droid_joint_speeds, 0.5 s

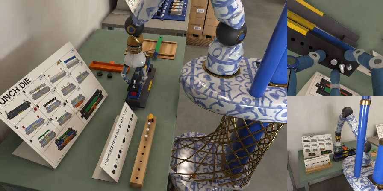R joints -41 28 -30 124 25 34 -97, 422 103 936, 1 1 -100, 0 100 1, 39, tips 0 -28 146, 23 14 146, -24 14 146. Torso joints 593. Base. Camera 233 854 1530, 15 -73 -66, -98 -20 0

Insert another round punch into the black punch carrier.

[-0.39, -0.12, -0.20, -0.02, -0.08, 0.16, 0.58, 0.73, 0.000, 0.000, 0.000, 0.000, 0.000, 0.000, 0.000, 0.000, 0.000, 0.002, 0.000, 0.000, 0.000]
